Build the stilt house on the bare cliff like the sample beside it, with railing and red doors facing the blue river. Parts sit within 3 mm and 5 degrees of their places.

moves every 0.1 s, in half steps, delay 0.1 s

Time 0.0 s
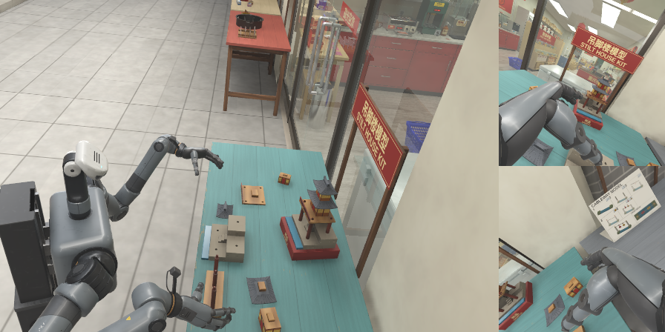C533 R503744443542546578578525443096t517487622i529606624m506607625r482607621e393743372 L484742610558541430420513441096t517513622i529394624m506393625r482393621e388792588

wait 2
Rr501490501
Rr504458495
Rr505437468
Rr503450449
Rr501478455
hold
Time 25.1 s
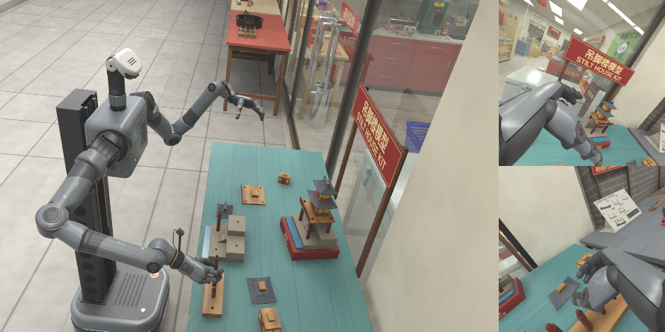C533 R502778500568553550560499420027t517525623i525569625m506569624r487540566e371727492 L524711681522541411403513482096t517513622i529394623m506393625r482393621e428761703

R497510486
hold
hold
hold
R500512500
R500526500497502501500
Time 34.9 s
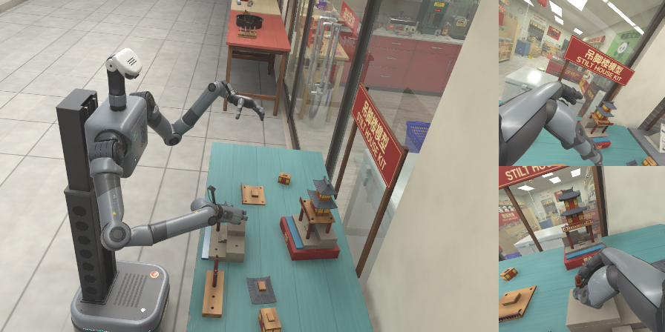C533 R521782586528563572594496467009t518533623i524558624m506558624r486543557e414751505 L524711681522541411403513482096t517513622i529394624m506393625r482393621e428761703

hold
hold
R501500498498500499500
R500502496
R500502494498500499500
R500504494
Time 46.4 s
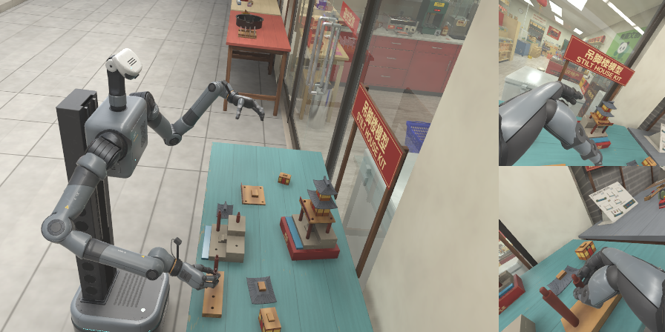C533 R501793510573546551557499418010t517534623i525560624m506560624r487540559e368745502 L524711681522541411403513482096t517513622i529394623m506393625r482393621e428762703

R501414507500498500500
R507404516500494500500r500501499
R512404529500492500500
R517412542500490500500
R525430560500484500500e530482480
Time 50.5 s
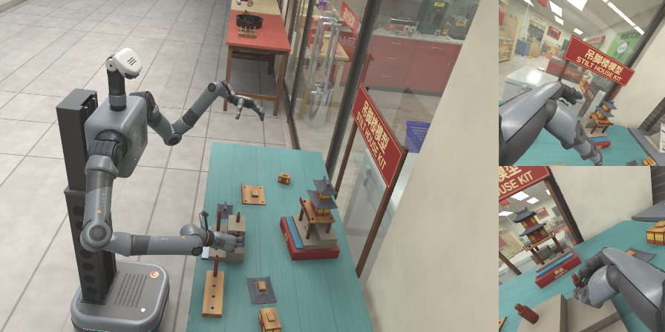C533 R521788557546548575585499448010t517534623i525560624m506560624r487542557e401745497 L524711681522541411403513482096t517513622i529394623m506393625r482393621e428761703

hold
R500500500t501511497i500494498m500494498
Rt500503500i500499500m500499500
Rt500499500i500501500m500501500
Rt500499500i500502500m500502500
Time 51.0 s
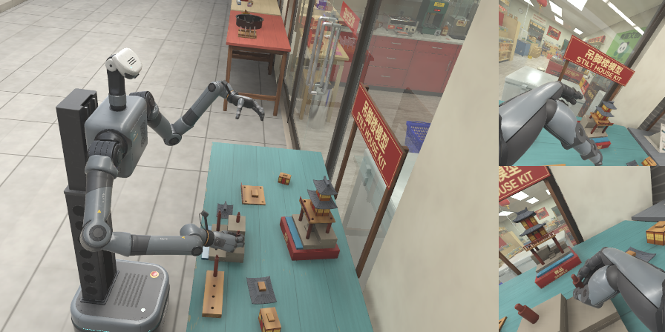C533 R521788557546548575585499448012t517532624i525560625m506560624r487542557e401745497 L524711681522541411403513482096t517513622i529394623m506393625r482393621e428761703

Rt500499500i500502500m500502500
Rt500498500i500502500m500502500
Rt500496500i500504500m500504500
Rr500499502
Ri500503500m500503500r500499505
Rr500499505
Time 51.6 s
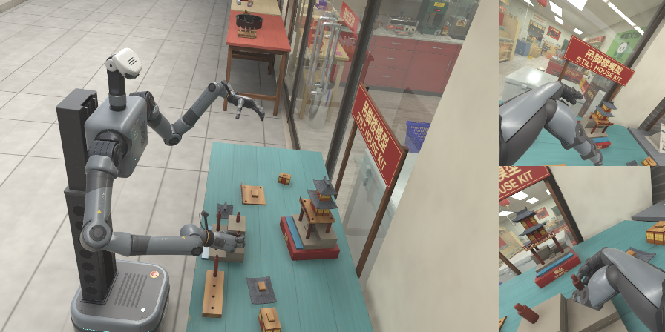C533 R521788557546548575585499448020t517528624i525565625m506565624r487542557e401745497 L524711681522541411403513482096t517513622i529394623m506393625r482393621e428761703

R500496500t500497500i500503500m500503500r500499506
R500484500i500503500m500503500r500499505
R498466499t500497500
R498440499r500500502
R494426493
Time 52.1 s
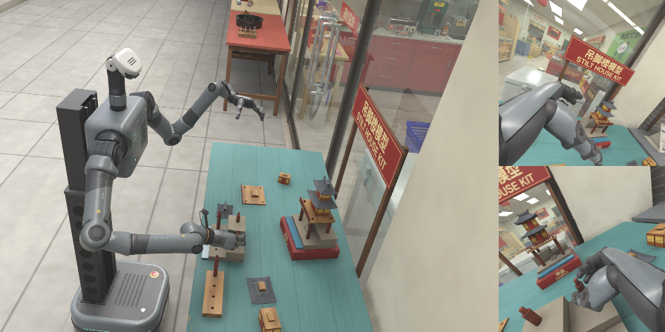C533 R521783557546548575585499448028t516525623i526569625m506569624r487540566e399743496 L524711681522541411403513482096t517513622i529394623m506393625r482393621e428761703

R482434471501504498500r500500501
R468450446501510498500
R458472429501512498500
R453492420501512498500
R452504417503514499500
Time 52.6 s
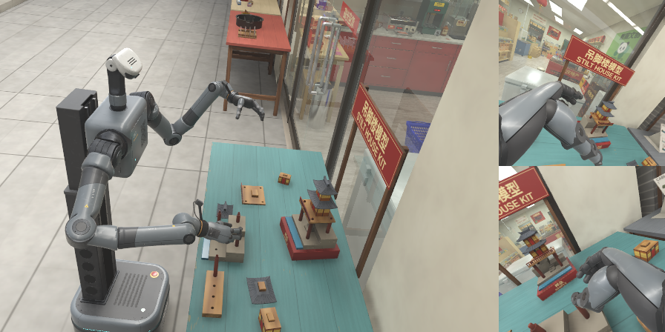C533 R514769546551547572582498443029t517524623i526569625m506569624r487540567e390735491 L524711682522541411403513482096t517513622i529394623m506393625r482393621e428761703

R455508421503514499500
R459510427501512498500
R467508439500510500500
R477506456500508500500
R487504475
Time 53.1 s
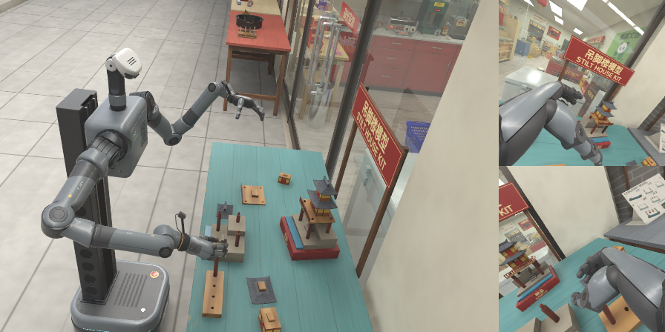C533 R503771526559546566575498434029t517524623i526569625m506569624r487540567e375723489 L524711681522541411403513482096t517513622i529394624m506393625r482393621e428761703

R494504489
hold
hold
hold
R499512502500502500500
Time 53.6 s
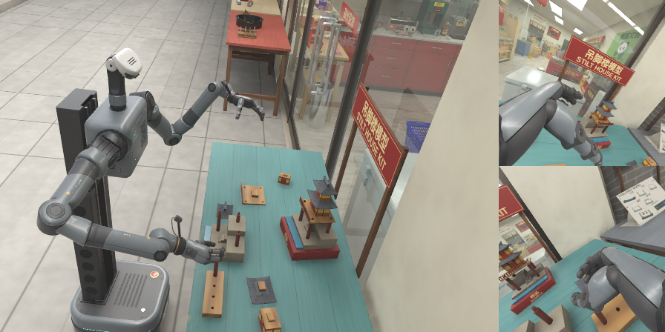C533 R501772522560546565574498433029t517524623i526569625m506569624r487540567e374720489 L524711681522541411403513482096t517513622i529394624m506393625r482393621e428761703

R499526502502502501500
R500538500
R501544498
R500546500
R500544500t500503500i500497500m500498500
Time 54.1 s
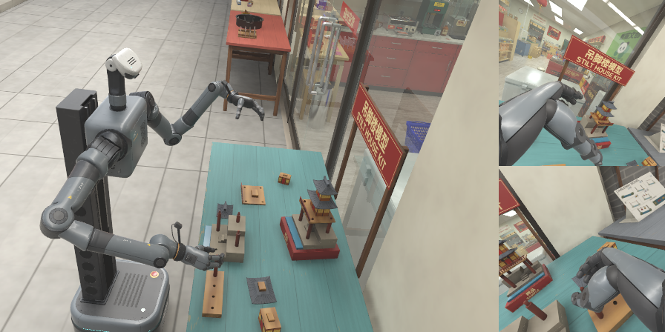C533 R501781522561545565573499432029t517524623i526569625m506569624r487540567e375726490 L524711681522541411403513482096t517513622i529394624m506393625r482393621e428761703

R500540500t500505500i500495500m500496500
R500530500i500495500m500496500
R500518500t500504500i500495500m500495500
Rt500504500i500495500m500495500
Rt500504500i500495500m500495500
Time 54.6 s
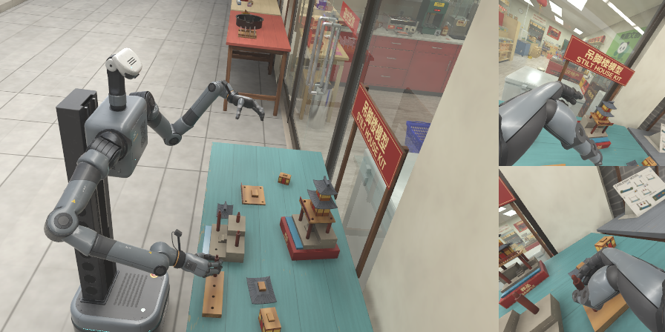C533 R501789522561545565573499432017t517530623i525563625m506564624r487540567e377730491 L524711681522541411403513482096t517513622i529394623m506393625r482393621e428761703

Rt500504500i499495500m500495500
Rt500499500i499494500m500498500
Rt501504499i500498499m500499499
Rt501509497i500498498m500498498r500500498
Rt501513496i500497498m500497498r500500497
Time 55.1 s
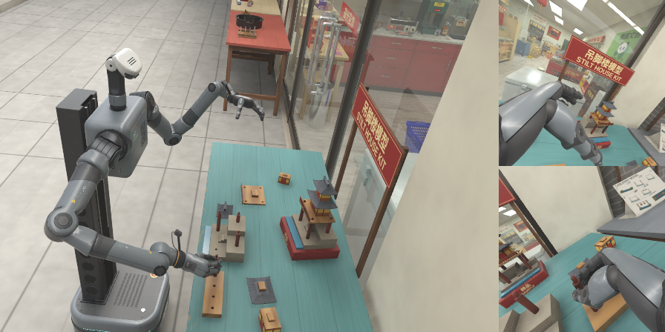C533 R501789522561545565573499432012t517531624i525559625m506560624r487540567e377730491 L524711681522541411403513482096t517513622i529394624m506393625r482393621e428761703

Rt501511497r500500497
Ri500495499m500496499r500500497
Rt501509498r500500497
Rm500495498r500500497
R500498500t501511497i500494498m500494498r500500497
